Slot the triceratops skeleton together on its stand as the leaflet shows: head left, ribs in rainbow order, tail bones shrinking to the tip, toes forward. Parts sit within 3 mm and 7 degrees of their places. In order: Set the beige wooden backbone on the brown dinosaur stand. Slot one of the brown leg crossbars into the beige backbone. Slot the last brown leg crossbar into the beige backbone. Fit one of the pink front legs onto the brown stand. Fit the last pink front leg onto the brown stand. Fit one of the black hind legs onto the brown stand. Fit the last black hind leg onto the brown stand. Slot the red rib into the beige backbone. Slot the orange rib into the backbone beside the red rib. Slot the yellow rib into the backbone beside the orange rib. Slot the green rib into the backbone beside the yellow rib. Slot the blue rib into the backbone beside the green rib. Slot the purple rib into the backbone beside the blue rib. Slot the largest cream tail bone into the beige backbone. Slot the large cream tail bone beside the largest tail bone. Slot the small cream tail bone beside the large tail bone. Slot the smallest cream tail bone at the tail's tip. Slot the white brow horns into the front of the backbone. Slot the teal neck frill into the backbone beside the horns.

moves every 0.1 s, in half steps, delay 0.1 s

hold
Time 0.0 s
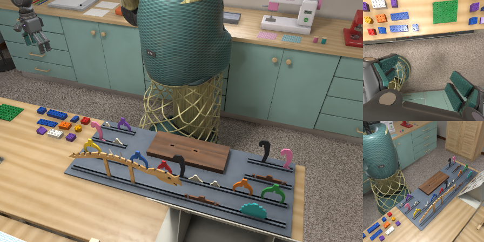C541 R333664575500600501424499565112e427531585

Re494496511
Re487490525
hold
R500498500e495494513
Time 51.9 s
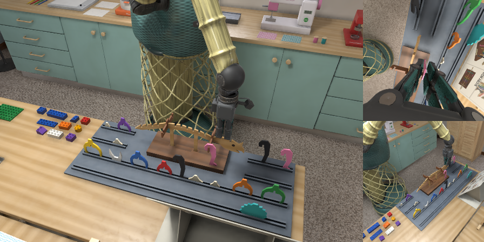C541 R542682448499600499471499404012e499534513

R604506498
R602510497
R604510500500500500500
R604512500
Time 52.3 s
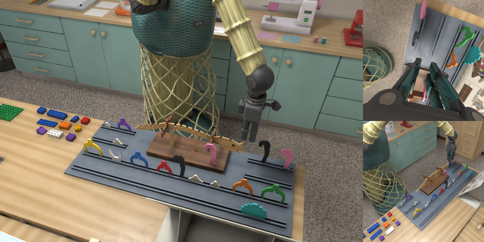C541 R565684447499600499470499405022e512542513

R604514500
R600518498
R592520498
R577526499501502498500
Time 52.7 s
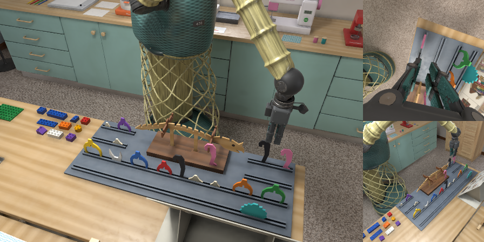C541 R587687447499600500470499405022e526553514

R551534498
R530534500
R511526499498500499500
R502514501
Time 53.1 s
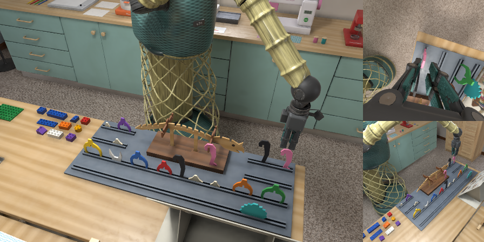C541 R597694446499600500469500405022e531561513

R500506500
R500502500
hold
hold
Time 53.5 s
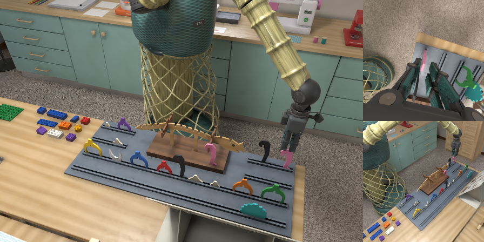C541 R597695446499600500469499405022e531562513

hold
R499512502
R499526502
R499532502
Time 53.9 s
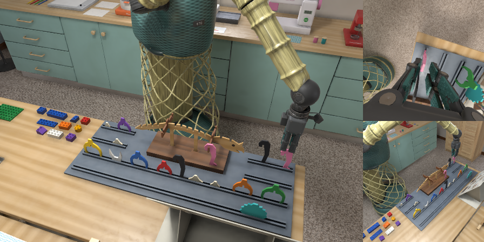C541 R597698447499600499469499405022e532563512

R499532502
R499524502
R500512500
hold
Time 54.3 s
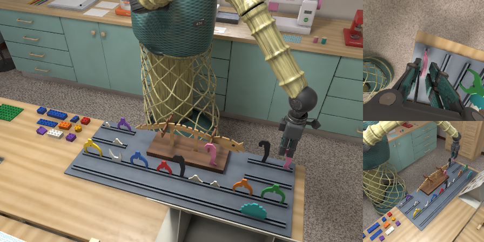C541 R597703447499600500469499405022e533566511

hold
R500500500501500498478
hold
R499502502500500500500
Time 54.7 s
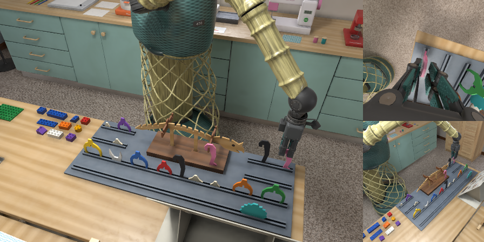C541 R597703447500600500469500405006e532566511

hold
hold
R500500500
hold
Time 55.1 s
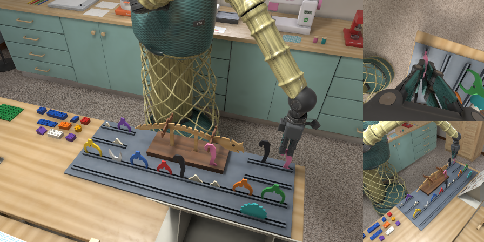C541 R597703447500600499469499405006e532566511

hold
R500488500
R500472500
R500442500
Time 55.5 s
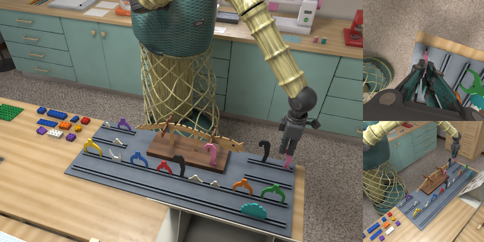C541 R597702447500600500469500405006e532566511

R497418501
R494398504
R489392507
R474402514
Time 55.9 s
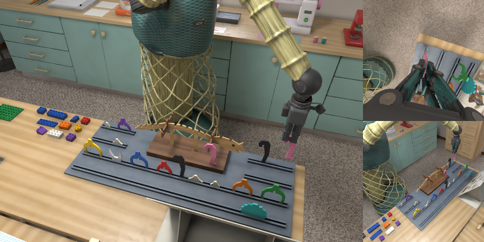C541 R596680447500600499469499405006e527551517

R457420526
R435450543
R418478554501498503500
R410504560
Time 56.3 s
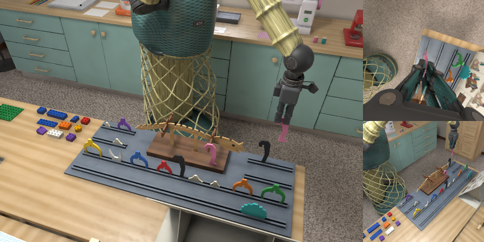C541 R583669456500600499469499405006e518535523

R408518559
R407528557
R406532552
R405540548
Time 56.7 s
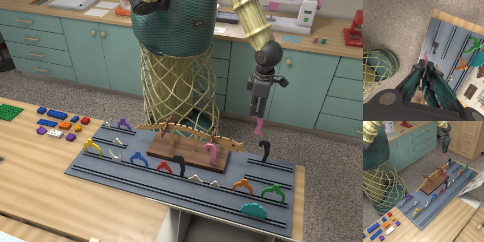C541 R562674468499600499470499405006e508526527

R405542542e470484500
R406544527
R411542512
R425536498
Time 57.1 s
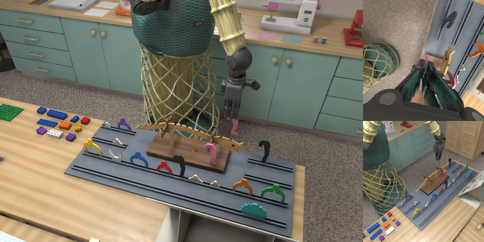C541 R542683474499600500470499405006e501524524

R441530488
R463520490
R479512493
R491504497
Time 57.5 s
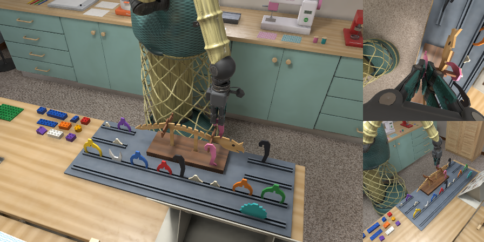C541 R533688472499600500470500405006e497526520

hold
R500500500
R500500500
hold
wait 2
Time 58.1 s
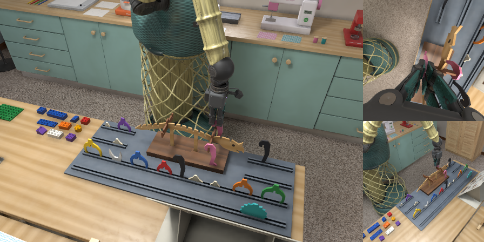C541 R532689472499600500470499405006e497526520

R500500500499500497500
R501504498
R499508497
R500510500
R502510501
